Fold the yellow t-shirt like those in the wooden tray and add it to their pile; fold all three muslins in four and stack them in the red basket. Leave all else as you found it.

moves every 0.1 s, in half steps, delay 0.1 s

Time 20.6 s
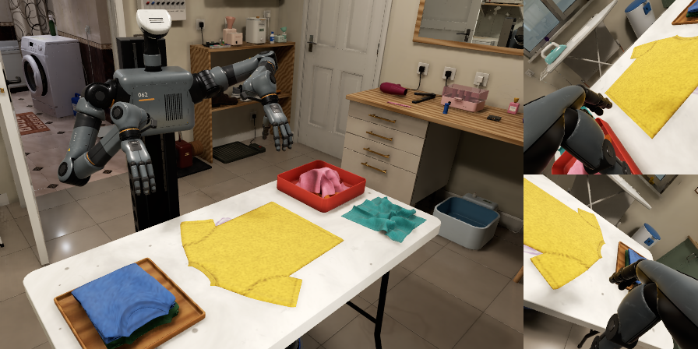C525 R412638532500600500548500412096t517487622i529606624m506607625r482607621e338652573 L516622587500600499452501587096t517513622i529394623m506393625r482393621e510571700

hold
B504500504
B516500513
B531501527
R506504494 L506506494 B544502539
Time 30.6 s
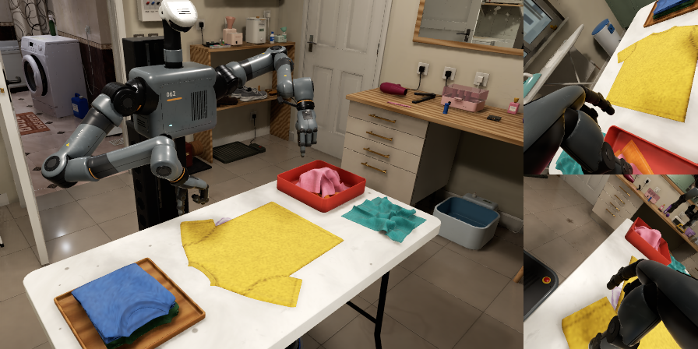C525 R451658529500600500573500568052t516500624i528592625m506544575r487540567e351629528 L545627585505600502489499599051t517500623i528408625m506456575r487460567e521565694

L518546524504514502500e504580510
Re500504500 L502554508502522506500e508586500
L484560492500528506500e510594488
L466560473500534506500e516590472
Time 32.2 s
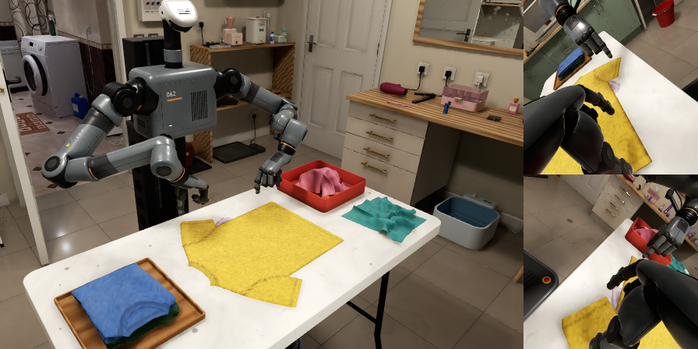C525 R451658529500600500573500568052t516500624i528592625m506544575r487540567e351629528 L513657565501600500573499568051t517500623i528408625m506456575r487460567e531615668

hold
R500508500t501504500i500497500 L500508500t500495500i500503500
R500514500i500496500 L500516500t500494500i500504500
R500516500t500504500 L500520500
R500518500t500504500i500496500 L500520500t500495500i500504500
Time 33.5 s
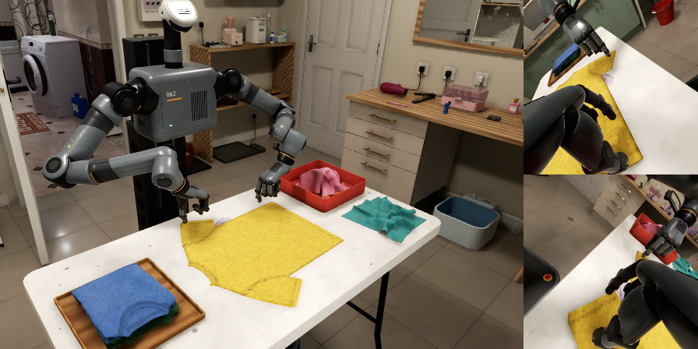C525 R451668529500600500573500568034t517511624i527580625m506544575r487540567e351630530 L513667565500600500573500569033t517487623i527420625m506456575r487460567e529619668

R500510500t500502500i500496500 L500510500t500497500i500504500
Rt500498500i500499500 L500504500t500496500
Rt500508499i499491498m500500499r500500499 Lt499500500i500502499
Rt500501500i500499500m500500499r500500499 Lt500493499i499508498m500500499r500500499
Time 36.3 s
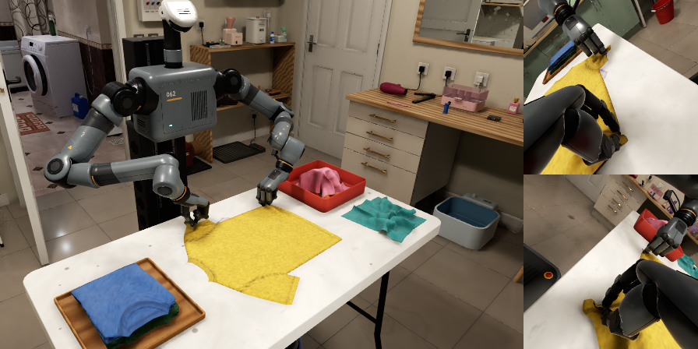C525 R451674529500600500573500568000t518538621i524555622m506544570r487540562e351632532 L512674565500600500573500569000t518462621i524443622m506456570r487460562e527621668

Rt499490502i501510502m500500503r500500503 Lt500511502i501492502m500500503r500500503
Rt499487503i501513503m500500505r500500505 Lt499513502i501490502m500500505r500500505
Rt499487502i501512502r500500504 Lt500512502i501491502m500500505r500500504
Rt500489502i501510502m500500503 Lt500510501i501492501m500500503
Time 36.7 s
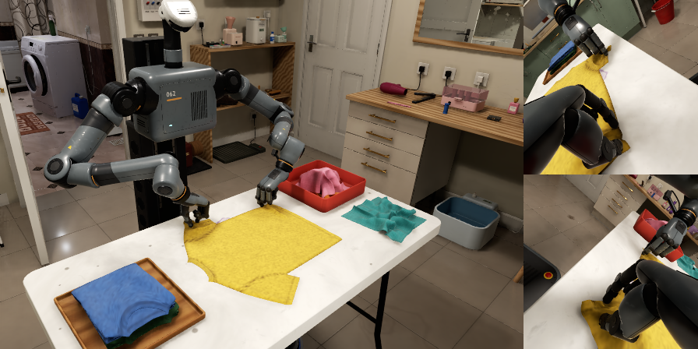C525 R451674529500600500573500568008t517530623i525564624m506544573r487540565e351631532 L512674565500600500573500569009t517471622i525435624m506456573r487460565e527621668

Rt500491501i501508501 Lt500508501
Lt499507501i500495501
Rt500499500i500500501 Lt500500501i500500501
Rt500508499i499496499 Lt500493499i499505499m500500499
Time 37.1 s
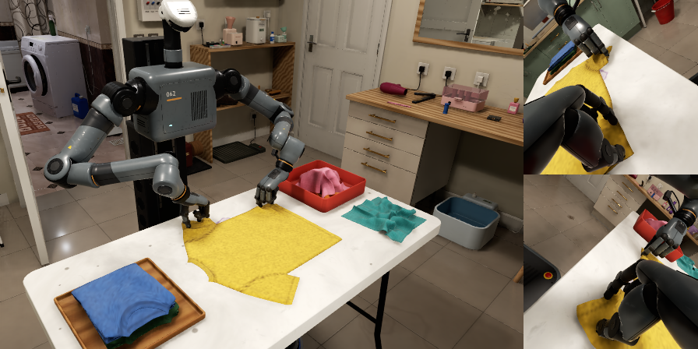C525 R451674529500600500573500568019t517522624i526571625m506544575r487540567e351631532 L512674565500600500573500569018t517478623i526430625m506456575r487460567e527621668

Rt501520496i499485496m500500497r500500498 Lt502479495i499519494m500500497r500500498
Rt503530491i498475491r500500497 Lt503467489i497529488r500500497
Rt503527490i498476490m500500497 Lt503475491i498522491m500500497
Rt501513495i499489496m500500497r500500497 Lt501488496i499510496m500500497r500500497
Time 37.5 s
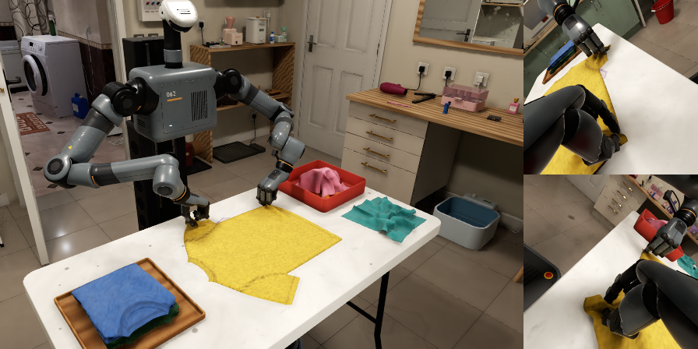C525 R451674529500600500573500568000t518541620i524556621m506544572r487540564e351632532 L513674565500600500573500569000t517461620i524445621m506456572r487460564e527621668

Rt501507498i500494498m500500497r500500497 Lt501492498i499507498m500500497r500500497
Rt501505499i500495499m500500497 Lt501493499i499506499m500500497
Rt501506498i499494498m500500497r500500497 Lt501491498i499508498m500500497r500500497
Rt501509497i499491497m500500497 Lt502489496i499511496m500500497
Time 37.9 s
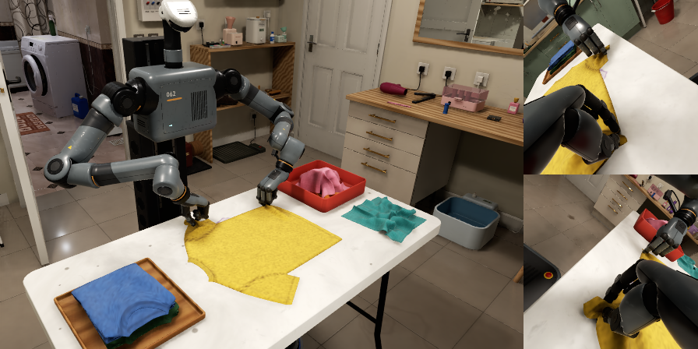C525 R451674529500600500573500568000t517541620i524556622m506544569r487540561e351632532 L512674565500600500573500569000t517460621i524444622m506456569r487460561e527621668

Rt502512495i499487495m500500497r500501497 Lt502487495i499513495m500500497r500499497
Rt504523489i498478488m500500497 Lt503484494i499516493m500500497
Rt504525488i498476487m500501498 Lt503480492i499519491m500499498r500499498
Rt505526487i498475486m500501498r500501499 Lt504473486i498526485m500499498r500499499
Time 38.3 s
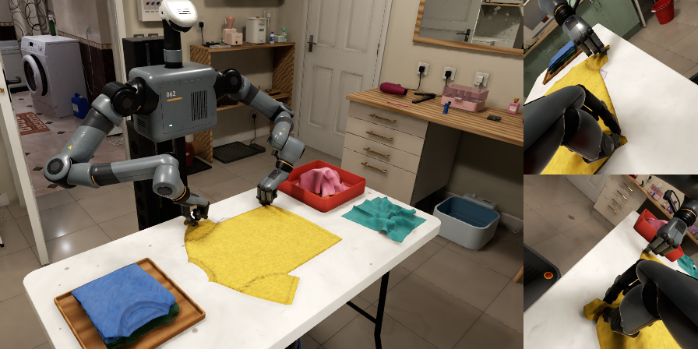C525 R451674529500600500573500568000t516543620i524555622m506544565r487541558e351632532 L512674565500600500573500569000t517460621i524445622m506456565r487459558e527621668

Ri498475486 Lt505471485i498527484r500499499
Rt507525487r500501499 Lt505471485i498527484r500499499
Ri498476486r500501499 Lt507477488i499519488
Ri498475486 Li499514492
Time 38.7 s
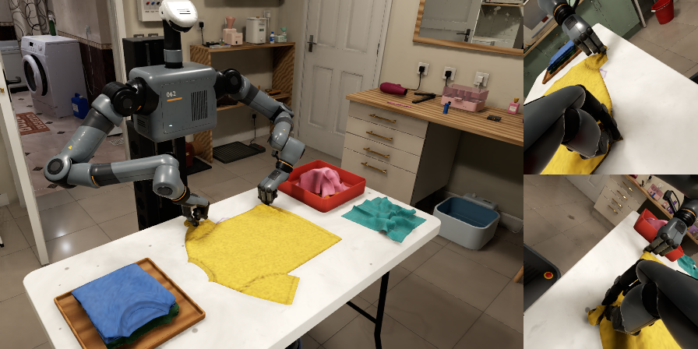C525 R451674529500600500573500568000t514546620i524553621m506545564r487542557e351632532 L513674565500600500573500569000t513447616i523459616m506455563r486458557e527621668

Lt507484492
hold
Rt509524488 Li499513491
Ri498477486
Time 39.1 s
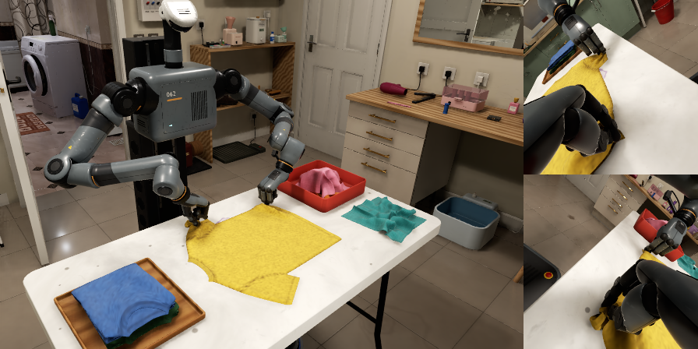C525 R451674529500600500573500569000t511548619i524549621m506545564r486543556e351632532 L513674565500600500573500569000t513446616i523460617m506455564r486457556e527621668

Rt510523488
hold
hold
Rt511521489
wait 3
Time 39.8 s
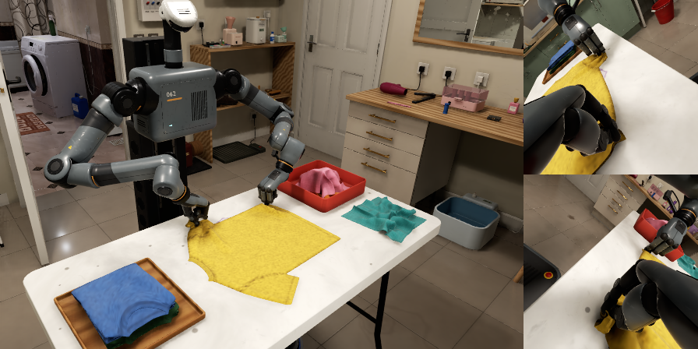C525 R451674529500600500573500568000t509551618i523544619m506546563r486543556e351632532 L513674565500600500573500569000t513446616i523460616m506455564r486457556e527621668

hold
hold
Lt504518507i501484508m500502511r500502510
Lt504516507i501486508
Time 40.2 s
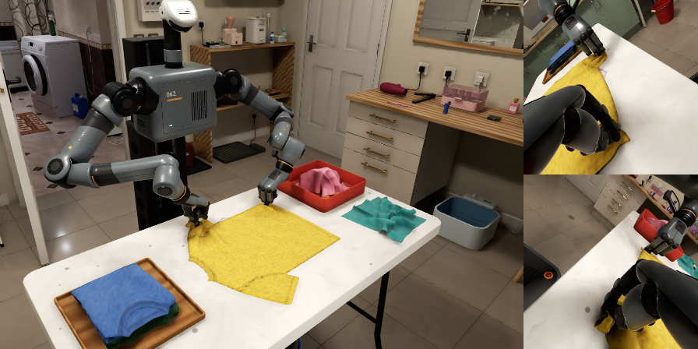C525 R451674529500600500573500568000t509551618i523544619m506546563r486543556e351632532 L513674565500600500573500569000t513446616i523460617m506455564r486458557e527621668

Li501489507
Li501493505
Lt504510504i500494504
Lt504507504i500495503
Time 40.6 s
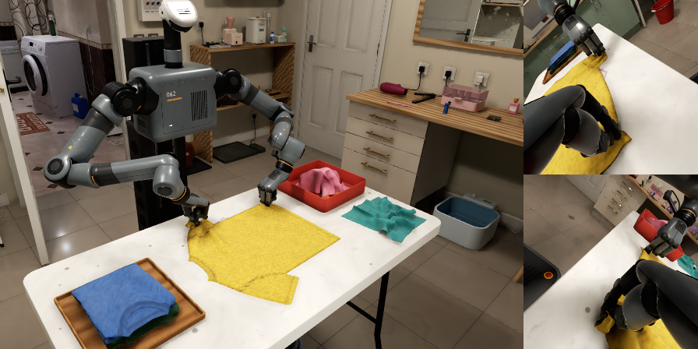C525 R451674529500600500573500568000t509551618i523544619m506546563r486543556e351632532 L512674565500600500573500569000t513452620i523457621m506457575r487459566e527621668

Lt504506504i500496503
Lt504505503
Lt504503503
Lt504502502
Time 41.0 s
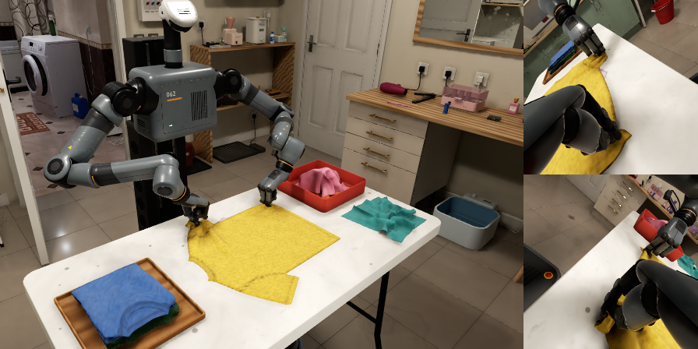C525 R451674529500600500573500568000t509551618i523544619m506546563r486543556e351632532 L512674565500600500573500569000t512452621i523456623m506456575r487459566e527621668

Lt505501502
Lt506495498i500509496m500500499r500500499
Lt507482491i498521487m500500497r500500497
R502492500 L500500500t510470482i498531477
R502480498 L500494500t510472483m500500497r500500497
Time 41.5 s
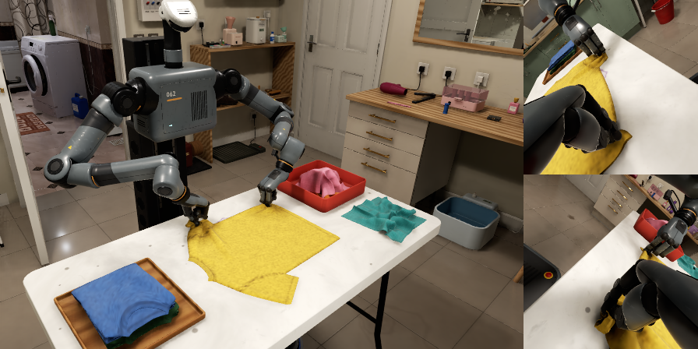C525 R451674529500600500573500568000t509551618i523543619m506546563r486543556e351632532 L513674565500600500573500569000t512451621i523458622m506456574r487459565e527621668

R502470496t512521489 L502486498t509474485i498524482m500500497r500500497
R504464494 L502482498t509477486i498521484m500500497r500500497
R510460490 L504480496t509477487m500500497r500500497
R514456486 L506480494m500500497r500500497
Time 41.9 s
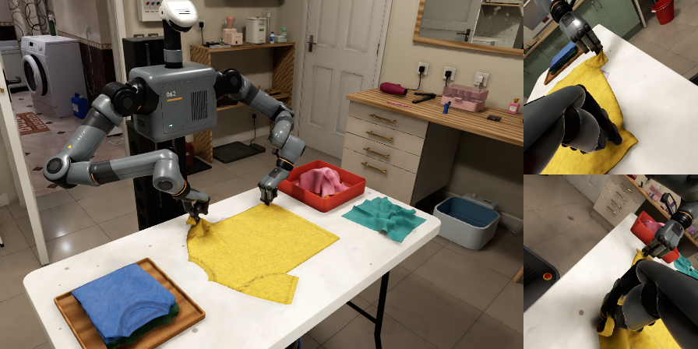C525 R452669528500600500573500568000t509551618i523543618m506546564r486543556e351631530 L513672565500600500573500568000t511446618i523464618m506454572r487459561e528621668

R518456482 L508480490t510478488
R514470484 L506486492t506508504i501489505r500499500
Lm500502499r500500503
L500500500t505511505i501486506m500503500r500500504
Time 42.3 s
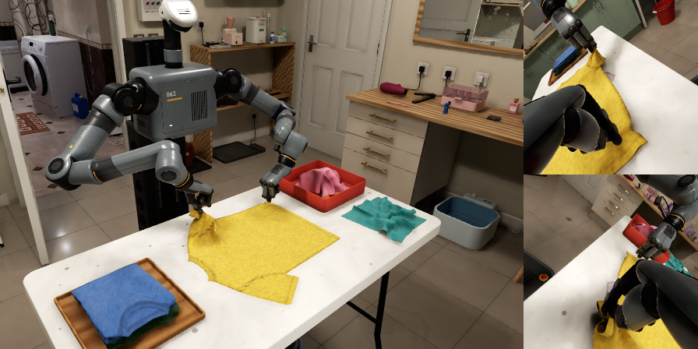C525 R455660525500600500573500568000t509551618i523543618m506546564r486543556e355629525 L514668563500600500573500569000t512447619i523463619m506453571r487459559e529620666

Lt506487494i499511494m500501498r500499500
R500500500 Lt505495498i500503499m500500497r500500497
Lt503508503i501490504m500500497r500500497
Lm500502499r500500501
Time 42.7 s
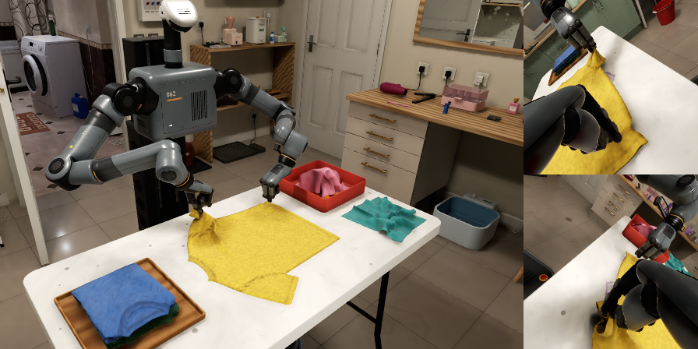C525 R455660525500600500573500568000t509551618i523543618m506546564r486543556e355629525 L514668563500600500573500569000t512449620i523460621m506454570r487458560e529620666

Li501490503m500502502r500500504
Lt503507503m500502504r500501505
Lm500501504r500501505
Lt502506502m500500504
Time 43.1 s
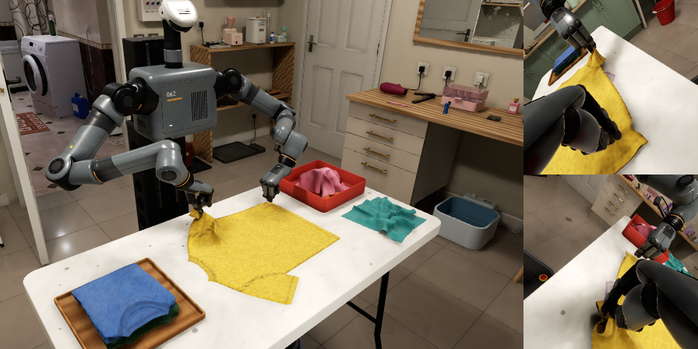C525 R455660525500600500573500568000t509551618i523543618m506546564r486543556e355629525 L514668563500600500573500569000t511453621i523456622m506456570r487459562e529620666

Li501492503r500500502
Lm500500502r500500501
Lr500500501
Lt501506501
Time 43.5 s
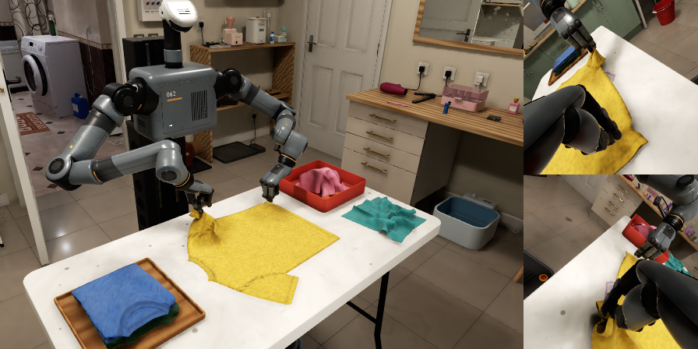C525 R455660525500600500573500568000t509551618i523543618m506546564r486543556e355629525 L514668563500600500573500569000t511453622i523456623m506456574r487460566e529620666

Li501492502
hold
Li501494502
Lt501501501i500496501
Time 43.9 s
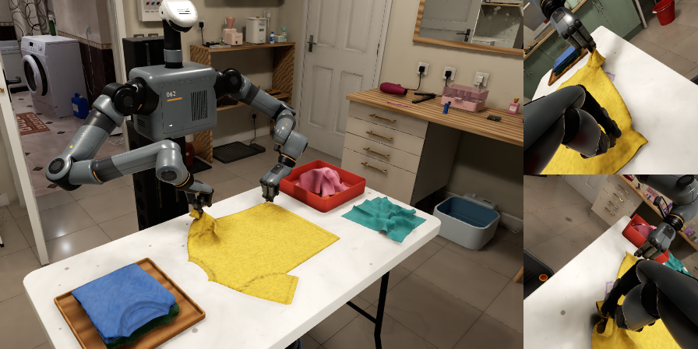C525 R455660525500600500573500568000t509551618i523543618m506546564r486543556e355629525 L514668563500600500573500569000t511457622i524452624m506456575r487460566e529620666

Li500498500
Lt502489496i499509496m500500498r500500498
Lt501495498i500502499m500500497r500500497
Lt501500500i500495501
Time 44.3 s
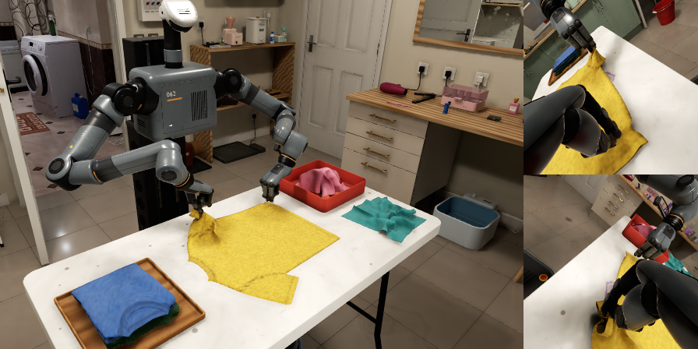C525 R455660525500600500573500568000t509551618i523543618m506546564r486543556e355629525 L514668563500600500573500569000t511456622i523455623m506456574r487460565e529620666

Lm500500499r500500499
Lm500500501r500500501
Lt501501501r500500502
Lm500500502
Li500495502
Lt501501500i500494502r500500501
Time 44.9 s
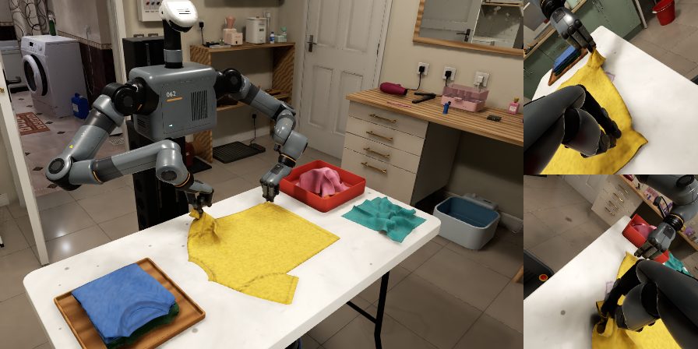C525 R455660525500600500573500568000t509551618i523543618m506546564r486543556e355629525 L514668563500600500573500569000t510458623i523453624m506456573r487460565e529620666

Lm500500501
Lt502499499i500499500
Lt503489496i499510495m500500499r500500499
Lt504476490i498523488m500500497r500500497
